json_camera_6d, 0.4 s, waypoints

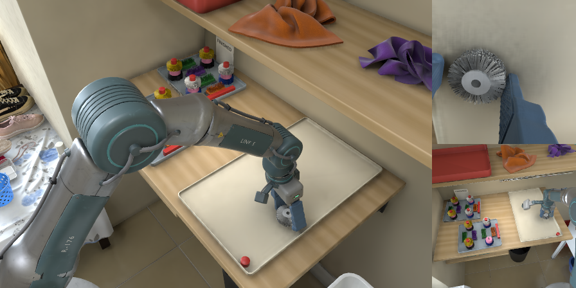R 173 162 963, 16 64 75, -49 -61 62, 63. Base. Camera 816, -1 -71 -70
{"arm": {"position": [0.173, 0.162, 0.963], "rotation": [-0.859, 0.466, -0.212, -0.486, -0.612, 0.624], "gripper": 0.063}, "base": [0.000, 0.000, 0.000]}

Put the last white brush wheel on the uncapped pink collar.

{"arm": {"position": [0.172, 0.161, 0.964], "rotation": [-0.859, 0.466, -0.212, -0.486, -0.612, 0.624], "gripper": 0.045}, "base": [0.000, 0.000, 0.000]}
